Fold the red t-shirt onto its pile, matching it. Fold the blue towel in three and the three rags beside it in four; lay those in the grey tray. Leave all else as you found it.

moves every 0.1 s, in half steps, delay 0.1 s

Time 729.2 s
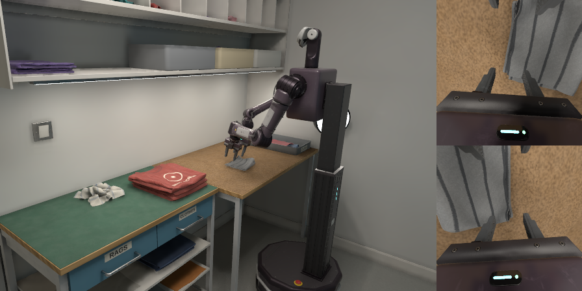C516 R539672777476597507418476552054e617571799 L524672753483597518584524451054e561612662

R532486479502498496492 L532486477497498500492
R537484476 L536484471494498499500
R537484473501498494497 L541484471494498499500
R540488473500498493500e502494503 L543488471495498496500
R542494472500498493500e502496503 L543494471494498495496
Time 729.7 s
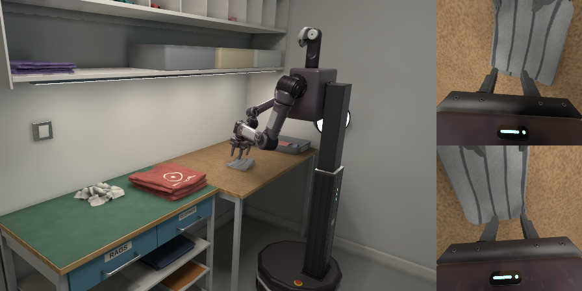C516 R548668771480598507416479550043e620570802 L533668746483598514585522451046e569615657

R543502474499498491500e500502500 L545502470493498493500
R543510474497498490500 L546508472491498491500
R544512473496498488500 L546512472491498491500
R543510474496498488497 L546512472493498493497
R537508476497496490500 L542510472493498493500
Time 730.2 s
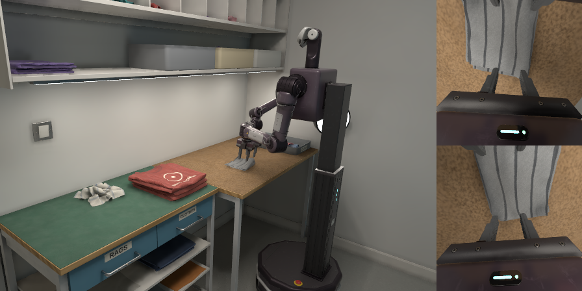C516 R559670764489599504414488549043e621571802 L545670739490599507587512452038e581618655

R532508479499496491500 L534508478495498494500
R524506485498498494500 L524506485496498495500
R515502489499500496500 L516502488
R508500494 L509500496499500498500
L505500496
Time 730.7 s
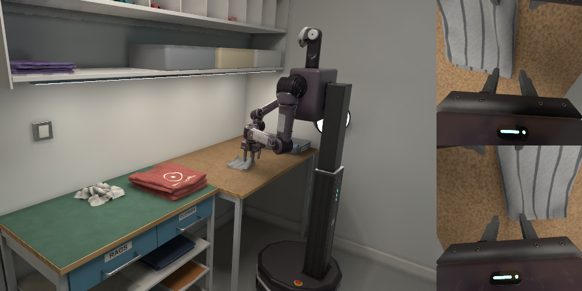C516 R565672760495600503412494548040e621573801 L552671734494600503588507453039e587618653

hold
hold
R502504499 L500504500
R500508500 L500510500
R500514500500498500500 L500516500
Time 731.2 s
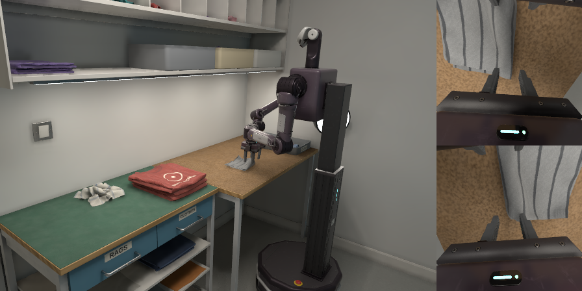C516 R566673760495600503412494548040e621573801 L553672734495600503588506452039e587618653

R499520498 L500520500500498500500
R499524498 L499524498
R500524500 L499524498
R500522500500498500500 L500524500500498500500
R499520498500498500503 L501520502
